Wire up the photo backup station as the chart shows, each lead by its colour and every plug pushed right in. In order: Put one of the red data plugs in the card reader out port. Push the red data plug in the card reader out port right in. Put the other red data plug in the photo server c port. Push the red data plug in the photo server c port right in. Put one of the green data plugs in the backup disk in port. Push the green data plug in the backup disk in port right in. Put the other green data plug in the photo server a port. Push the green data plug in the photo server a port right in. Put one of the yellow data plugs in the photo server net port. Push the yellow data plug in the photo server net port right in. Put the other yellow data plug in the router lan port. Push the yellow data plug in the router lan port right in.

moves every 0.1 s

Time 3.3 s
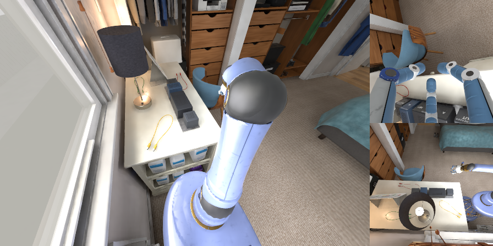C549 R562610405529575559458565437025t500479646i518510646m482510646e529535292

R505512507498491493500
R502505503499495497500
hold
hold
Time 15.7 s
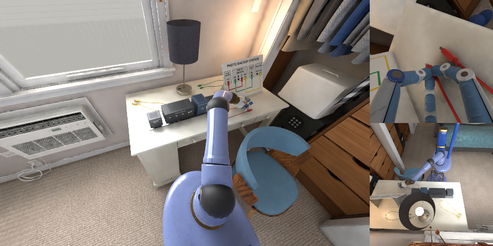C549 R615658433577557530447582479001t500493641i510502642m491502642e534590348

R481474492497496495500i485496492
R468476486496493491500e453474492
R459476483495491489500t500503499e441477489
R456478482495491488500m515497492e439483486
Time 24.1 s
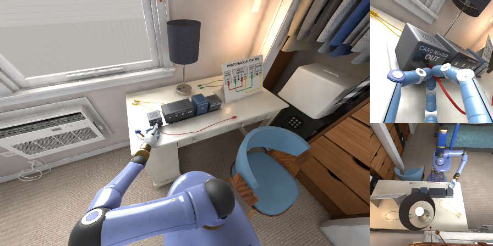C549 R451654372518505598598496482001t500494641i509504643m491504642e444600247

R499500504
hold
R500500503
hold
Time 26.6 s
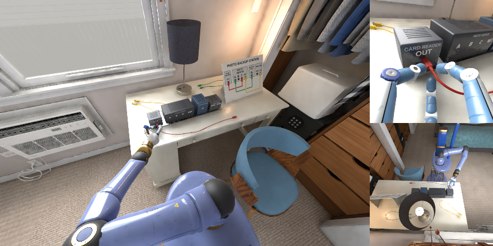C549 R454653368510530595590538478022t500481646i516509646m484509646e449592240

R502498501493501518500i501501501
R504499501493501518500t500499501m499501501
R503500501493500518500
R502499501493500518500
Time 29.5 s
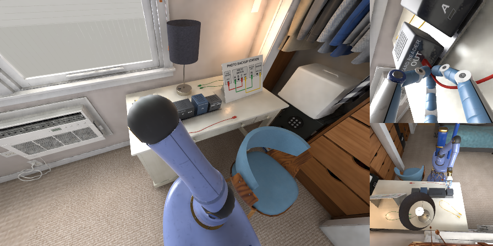C549 R453653370468554578521584450003t500490645i509504645m492504644e483545289

R499500503t500514493i481490487m517491489
R498500504t500518489i476486481m522487483
R498500505t500519488i474485478m524486480e503500506
R498500506t500520487i472483476m526484478e504500508
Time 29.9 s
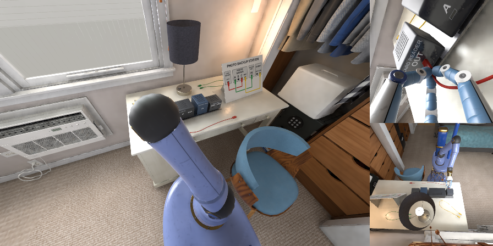C549 R453652371468554578521584450001t500493643i508505645m493504644e484545290

R498501507
R497501508i471483475m527485477
R496501509t500519487i471482475m527484477
R496501509i471482474m527484476
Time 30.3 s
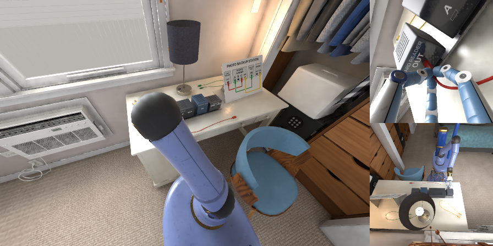C549 R453652371468554578521584450000t500495642i508506645m493505644e484544291

Ri470481474m528483476
Rt500519487i470481473m528483475
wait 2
R499501504
R500501500
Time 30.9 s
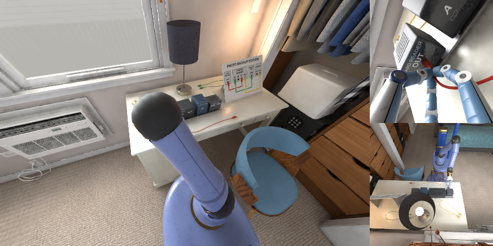C549 R453652371468554578521584450000t500495642i508506645m493505644e485544290

R501502499t500512493i477485482m521487484
R500502499t500498500i494495495m504497496
R500501500t500487504i507504501m492504502
Rt500485504i509506501m490506502
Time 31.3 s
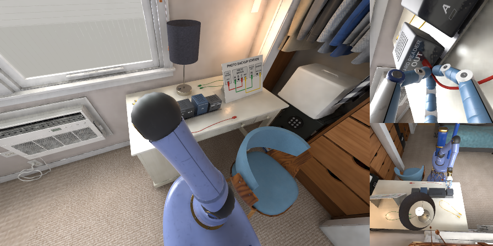C549 R453653370468554578521584450009t500488644i511506645m490505644e485544290

Rt500485504i510506502m489507503
Rt500494502i506504502m494504502
R501498499t500499501
R502489495t500501500
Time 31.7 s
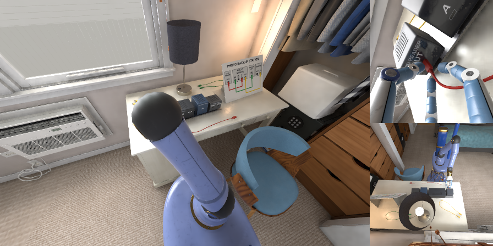C549 R453652370468554578521584450027t500478647i518511647m482511647e485544290

R506479490
R515472489500504500500i500500499
R524469493499508500500
R535471501499513500500
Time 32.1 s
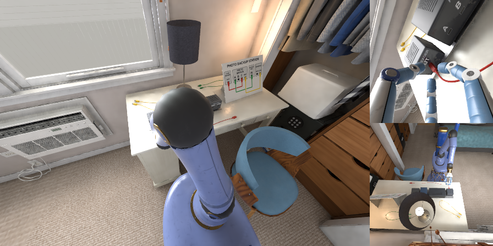C549 R459641366472554579519584449027t500479647i518511646m481511647e498537282

R543475508499516500500
R545480512499518500500
R547483513500519500500
R548487514500520500500
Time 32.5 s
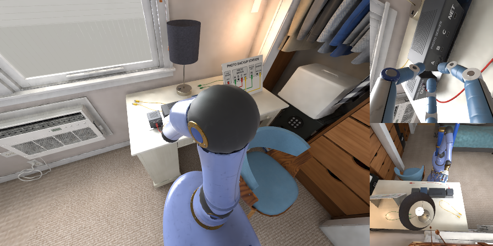C549 R478632371491555583505584445027t500479647i518511646m481511647e512533278

R548490514500520500500
R548493514500521499500
R549495514499520499500
R548497514499520500500
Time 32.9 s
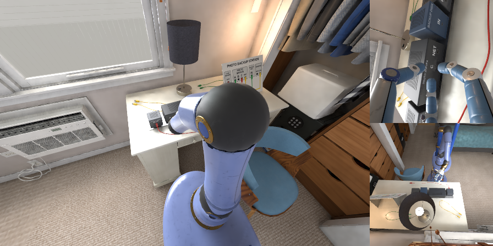C549 R502628378517556581487583445027t500479647i518511646m481511647e515532278

R548499514500520500500
R548501514500520499500e480505511
R549502514500520499500e476507514
R548503514500520500500e474509518
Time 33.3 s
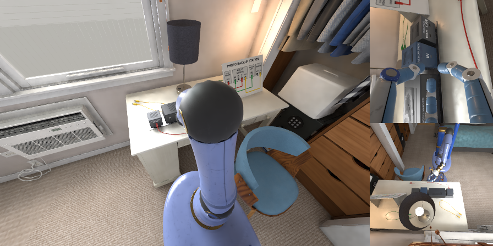C549 R522629384539556573472583451027t500479647i518511646m481511647e508534283

R548505515500520500500
R548508515500519499500
R548510514500519499500
R548513514500520500500
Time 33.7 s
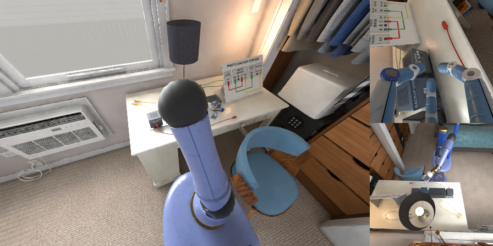C549 R543633390558557559460582460027t500479647i518511646m481511647e498540294

R547516514500519500500
R546519514500518499500
R546523514499518500500
R543526514499517500500
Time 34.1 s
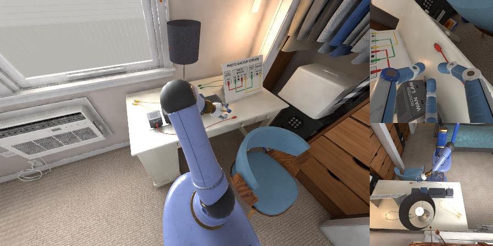C549 R561641396570557543451582470027t500479647i518511646m481511647e494550313

R540527513500515500500
R530525510500509500500
R520521506500504500500
R509512503
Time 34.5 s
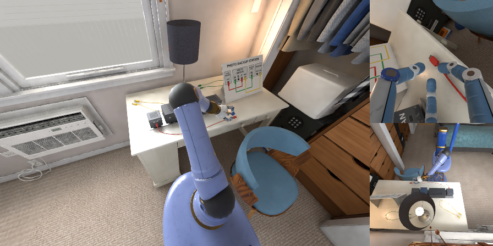C549 R575652400576557531447582478027t500479647i518511646m481511647e498561327

R503505501
hold
hold
R494499496
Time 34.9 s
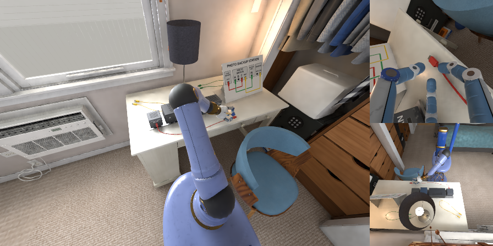C549 R575653400576557532447582478027t500479647i518511646m481511647e497562328

R489498491500501500500
R487498489
R488499490500501500500
R493500494500501500500
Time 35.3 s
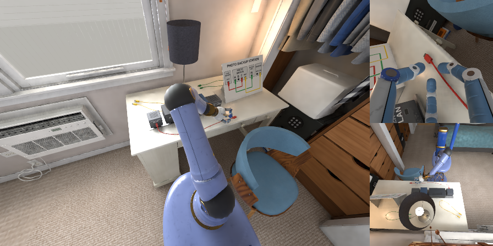C549 R569652396576557531447582479027t500479647i518511646m481511647e494560325

hold
hold
R500500499
R501500500t500497500i502501501m498501500
R509502506500499500500t500495500i504502501m496502500
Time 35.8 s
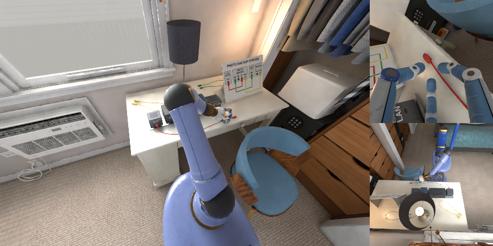C549 R570652395576557530447582479028t500478647i519511646m481511647e494560324

R519505513500497500500i504502500
R526508518500496500500
R528509518500496500500
R524511516500496500500
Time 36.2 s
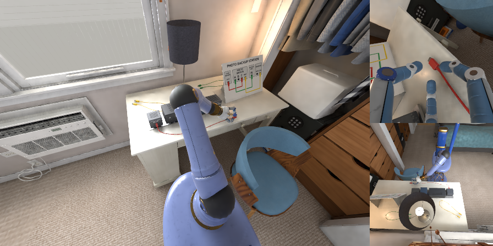C549 R579656402575557533448582476036t500474647i522513646m478513647e498565331

R518512512
R511511507
R505509503
R502505501
